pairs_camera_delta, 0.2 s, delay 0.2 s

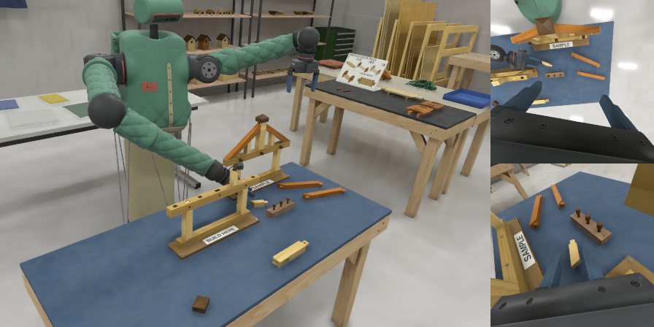R 23 126 1654, 74 47 47, 26 44 -86, 38. L 238 -317 1600, -8 89 44, 91 -11 39, 110. Base. Camera 1651, 8 -90 -44

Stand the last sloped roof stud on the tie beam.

R: position x=+8 y=+14 z=+11 rotation rx=-0.3 ry=+0.3 rz=+0.0 | L: position x=-1 y=+0 z=+0 rotation rx=+0.0 ry=+0.0 rz=+0.1 | base forward=+0 left=+0 turn_left=+0.0
